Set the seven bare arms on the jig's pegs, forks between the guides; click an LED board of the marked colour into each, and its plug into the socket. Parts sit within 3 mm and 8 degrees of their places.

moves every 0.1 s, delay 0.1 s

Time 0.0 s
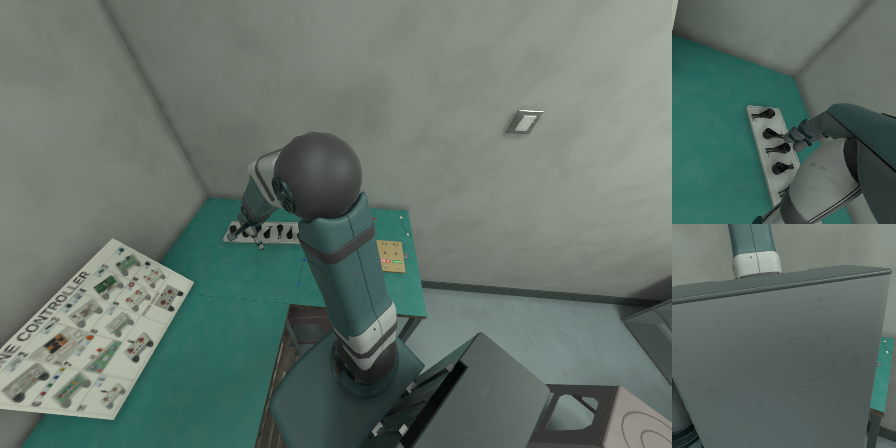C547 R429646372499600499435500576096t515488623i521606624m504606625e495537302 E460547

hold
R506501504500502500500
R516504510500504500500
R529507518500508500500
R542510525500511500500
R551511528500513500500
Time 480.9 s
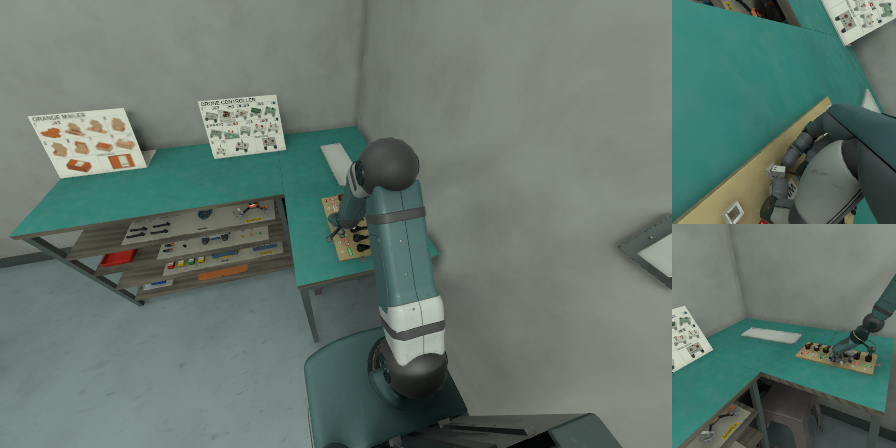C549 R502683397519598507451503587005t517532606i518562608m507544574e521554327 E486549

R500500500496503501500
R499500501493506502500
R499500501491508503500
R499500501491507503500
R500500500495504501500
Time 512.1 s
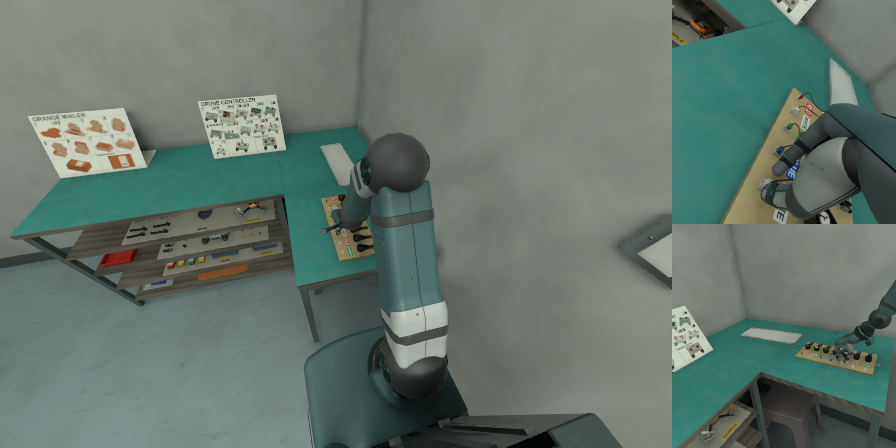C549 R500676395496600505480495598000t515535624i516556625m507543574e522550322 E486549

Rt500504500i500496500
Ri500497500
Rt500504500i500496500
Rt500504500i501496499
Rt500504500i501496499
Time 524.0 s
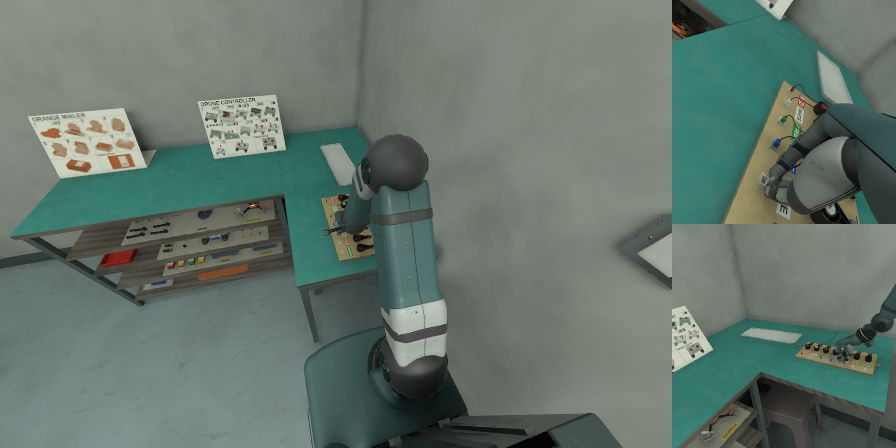C549 R502679396490599508489491599000t513538624i517555626m507545563e523551324 E486549

R500499500
R500497500
R499496500
R498497499
R497499499
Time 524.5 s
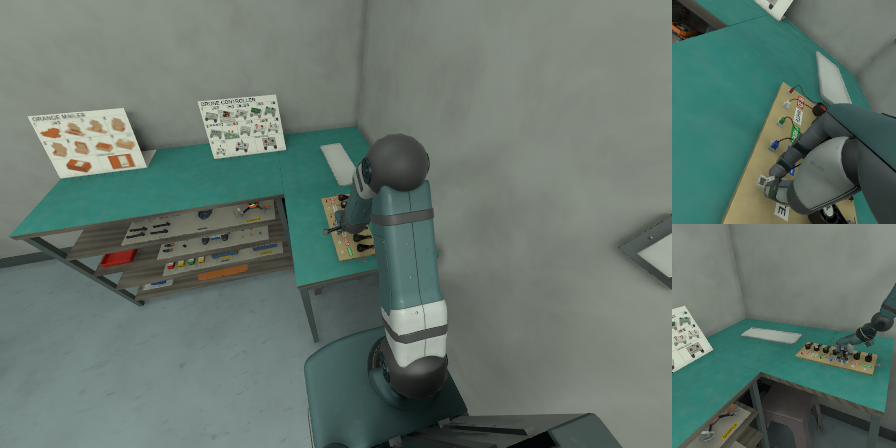C549 R502678396490599508489491599000t514538624i517554626m507545563e523551324 E486549

hold
hold
hold
R501500501498502502500
R501501501497504503500
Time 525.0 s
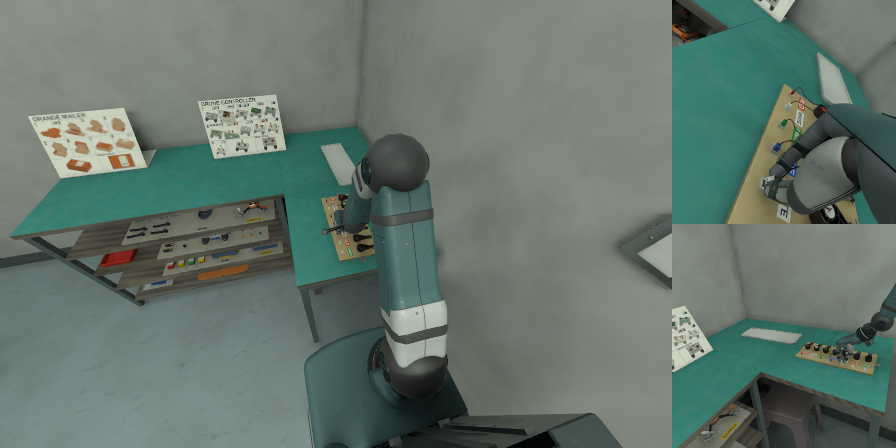C549 R501678396489599507489492599000t514537624i518554626m507545563e523551323 E486549

R501502501498503502500
R501503500
R500503500
R500502500
R500502500
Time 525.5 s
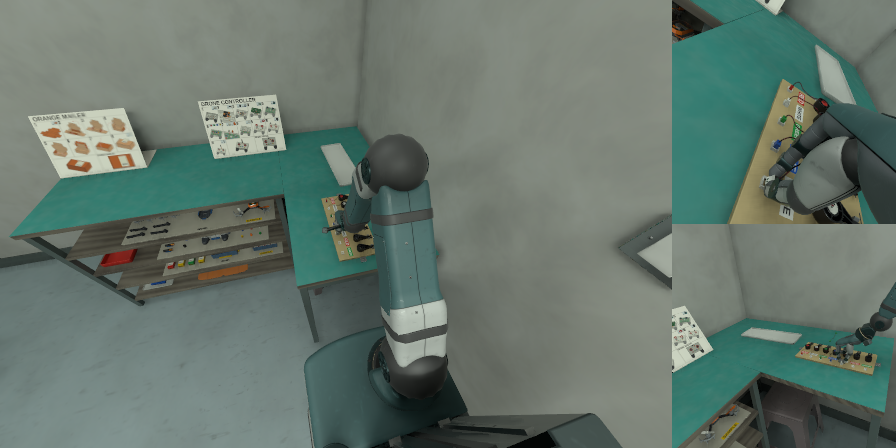C549 R501678396487599505493494600000t514537624i518554626m507545563e523551324 E486549

R500503500
R499503500
R499502500
R498502499500500501500
R498502499
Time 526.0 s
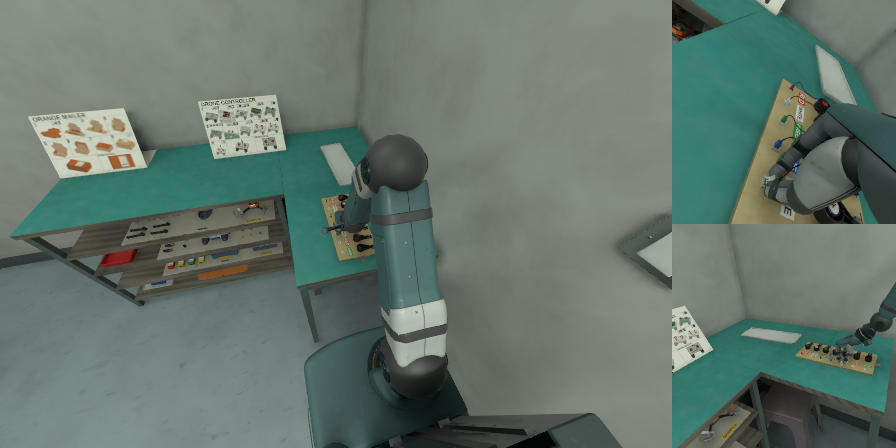C549 R501679396487599505493494600000t514537624i518554626m507545563e523551324 E486549

R498502500
hold
hold
Rt502509497
Rt502506499i500494498m500499503
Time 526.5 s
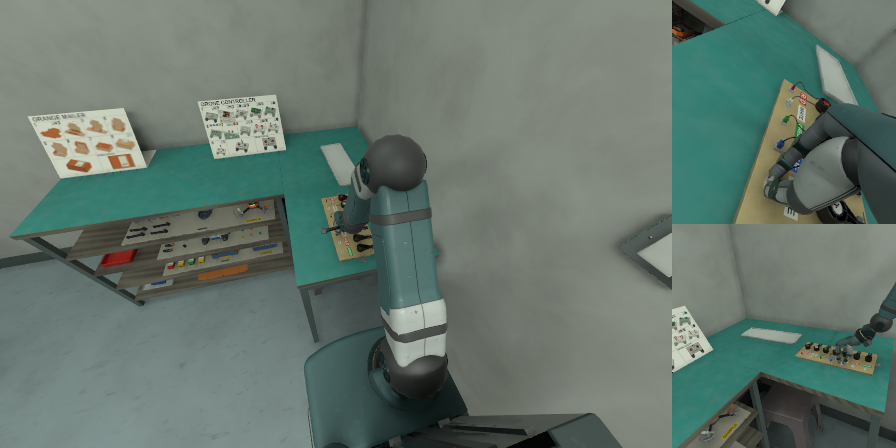C549 R500679396487599505493494600000t514537624i518554626m507545563e522552324 E486549

Rt501499500i499502500m500498507
Rt501495500i498507500m500499507
Rt501494500i498508500m500500506
Rt501494500i498507499m500500502
Rt501497500i500503500m500500502
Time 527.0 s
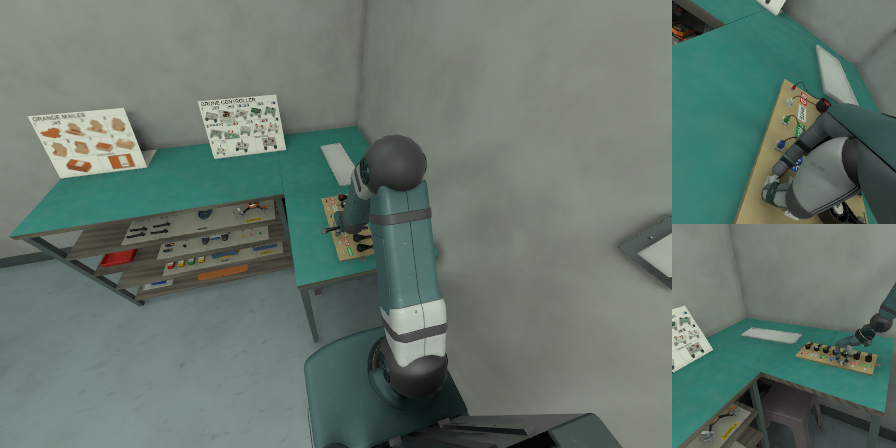C549 R500679396487599505493494600004t515532624i515561626m507544571e522552324 E486549

Ri500501500m499500502
Rt500501500
Rm500500502
R501499500m500500502
hold
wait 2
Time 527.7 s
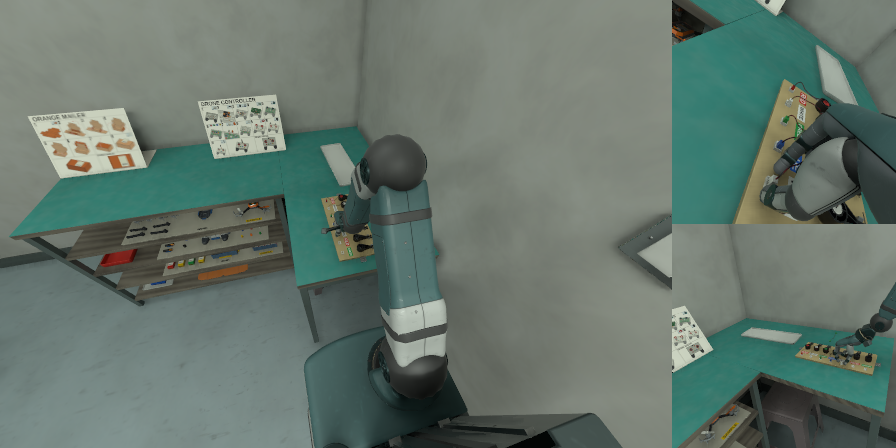C549 R500679396487599505493494600006t515531624i516563625m506543574e523551324 E486549

R496498499
R492494497499498500500
R490487497498495497500
R490480498498491494500
R493478499498492494500
R497480499499494496500
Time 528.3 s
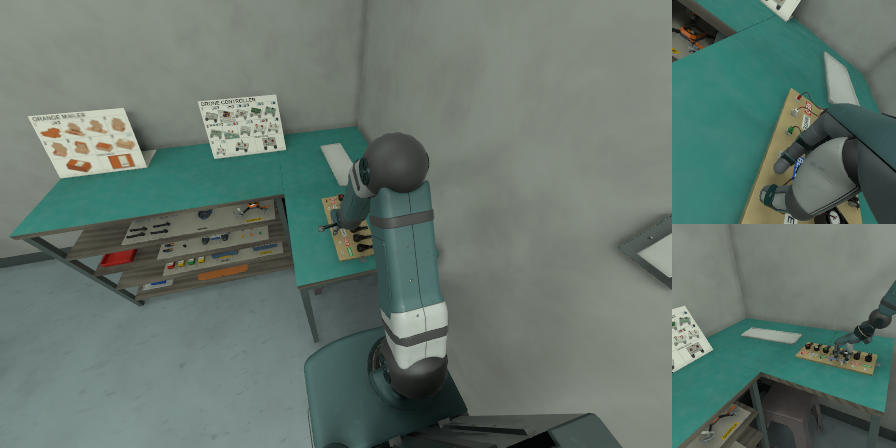C549 R497673395492600502484496599006t515531624i516563625m506544574e522547319 E486549

R499487500500497498500
hold
hold
hold
Rt500499500i500502500
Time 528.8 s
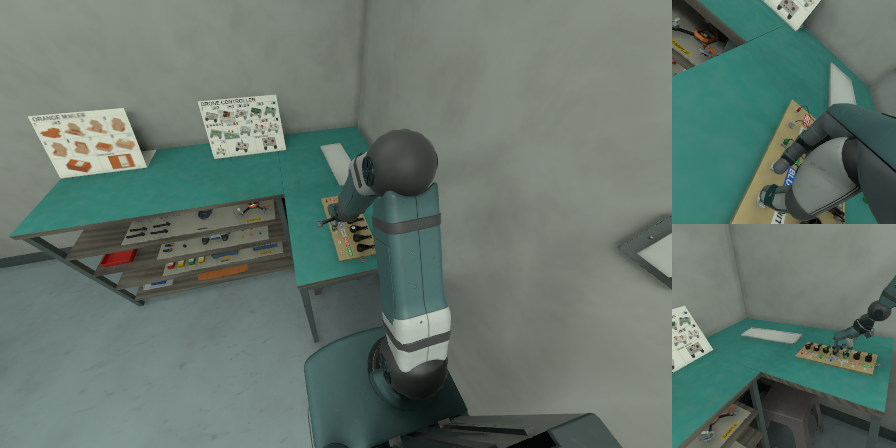C549 R496669394494600502480497598006t515531624i516563625m506544574e522546316 E486549

Rt500490502i499512502
Rt500474503i499528502
Rt500463500i500537499
Rt500466496i500531496
Ri501517496
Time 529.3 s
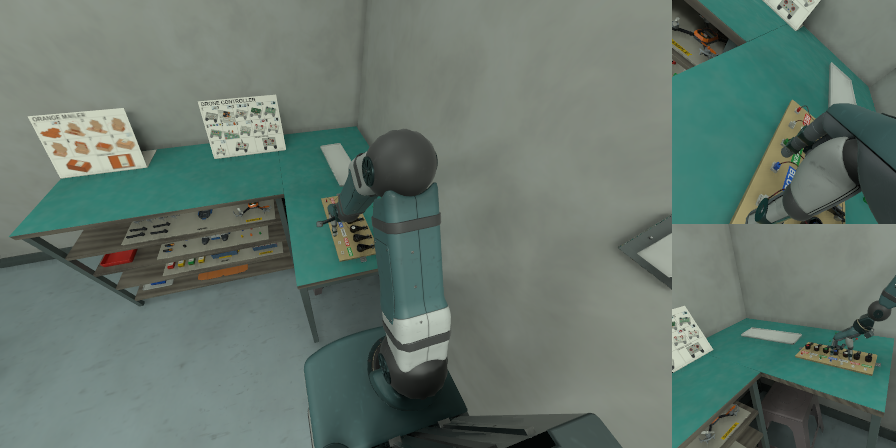C549 R496669394494600502480497598051t515503627i515595627m506544574e522546316 E486549

Rt500490497
hold
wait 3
Rt500502501i500499500
Rt500516501i499489501
R500501500t500517499i499485501
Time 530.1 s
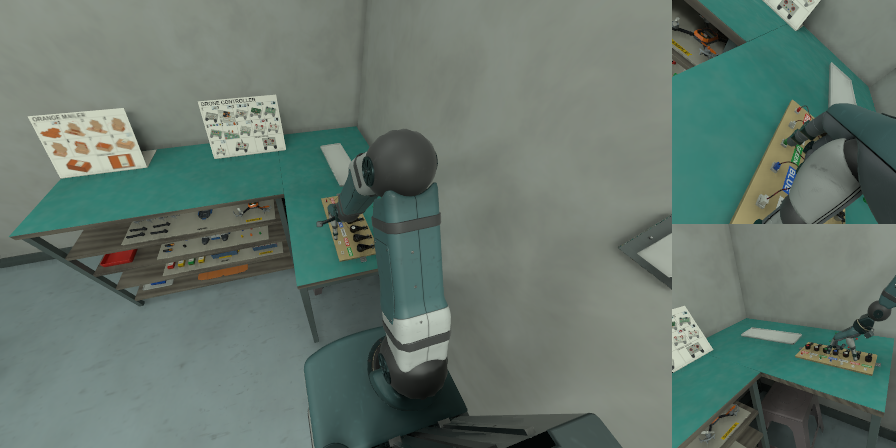C549 R496669394494600502480497598070t515489623i515604624m506544574e522546317 E486549

Ri500485495
R500502500t500508493i500487488
R500502500t501510486i501487483
R500503500t501510486i501489488
R500503500t501512489i501490494
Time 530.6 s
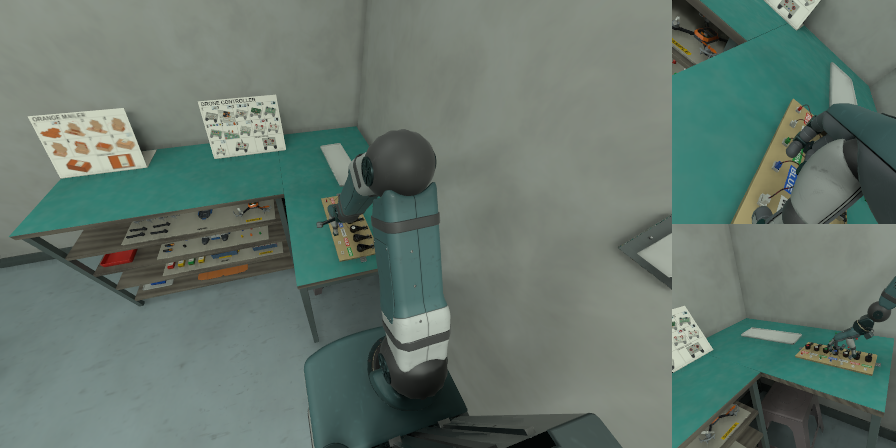C549 R496670394494600502480497598032t516513612i516577609m506544574e522546317 E486549

R501503500500499499500t501512495i501490499
R501503501i502488500
R500504501t501510499i501495500
R500505500i501494500
R500506500
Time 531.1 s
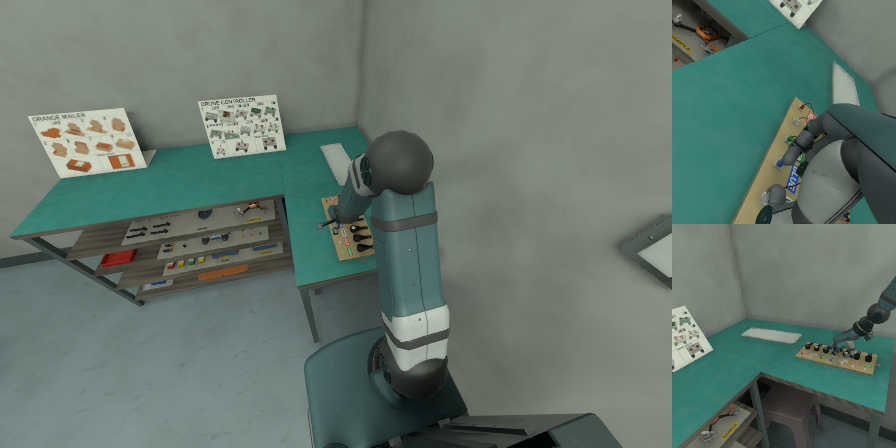C549 R496672395495600501479498598011t517528607i518565608m506544574e522547319 E486549

R501505500t500501500i500497499
R501505501500499499500t501505497i502489495m500500498
R501506500t500502500i500499500m501500500
R500506500t500503499i500496499m500500499
R500506500t500499501i499505502m500500501
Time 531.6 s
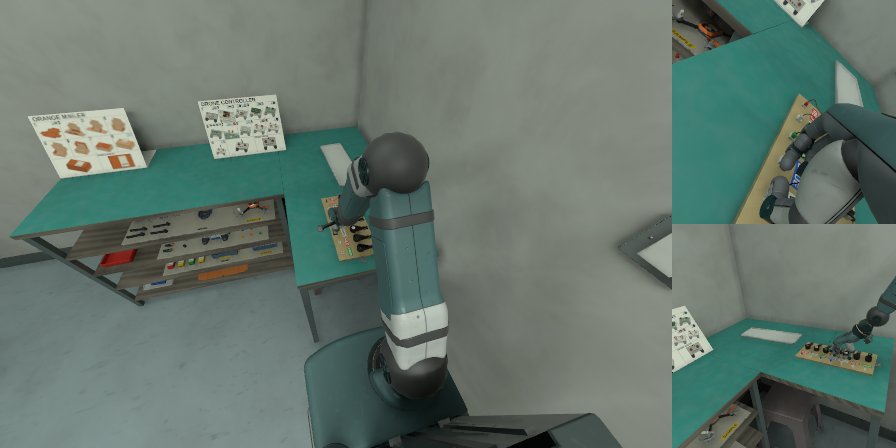C549 R497675395496600501478498598003t518533606i518559607m507544574e521549321 E486549

R500505501
R500505501501499500500t500499501
R501504500
R501504500
R501504500
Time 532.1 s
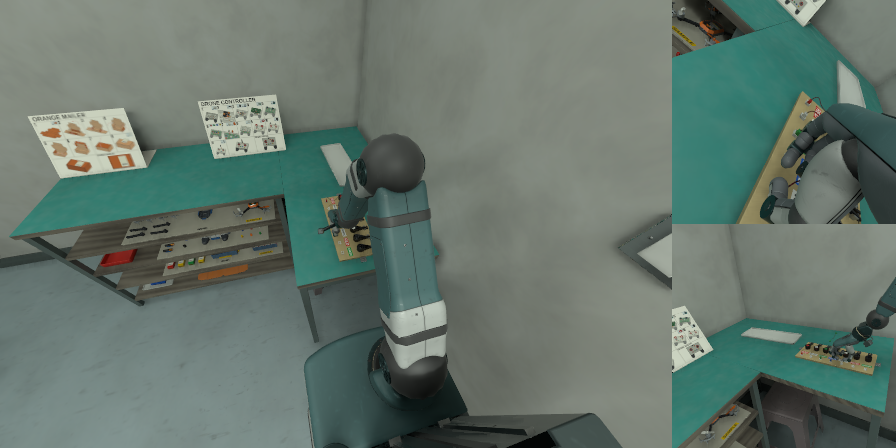C549 R497677395496600502478497597005t518532606i518562608m506544574e521550323 E486549

R500503500
R500501500
hold
hold
R503504501500500500500
R507508502500501500500
